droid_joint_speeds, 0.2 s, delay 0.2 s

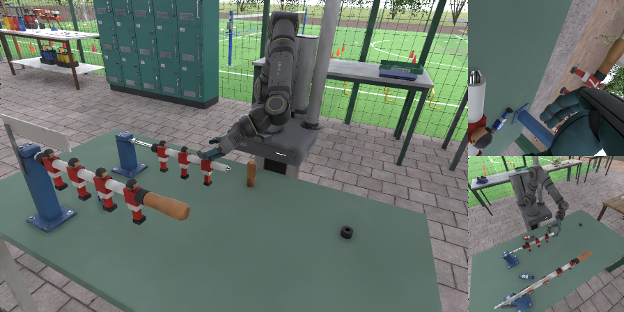R joints -34 22 -11 110 -72 59 36, 498 -1 197, -5 -91 -41, 97 6 -25, 45, tips 13 10 104, 18 68 105, 3 68 105. Torso joints 539. Base. Camera 1080 378 560, -78 -40 -48, -47 88 3

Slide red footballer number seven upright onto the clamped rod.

[0.74, -0.30, -0.05, -0.06, 1.34, -0.42, -1.19, 0.44, 0.000, 0.000, 0.000, 0.000, 0.000, 0.000, 0.000, 0.000, 0.000, 0.000, 0.000, 0.000, 0.00]
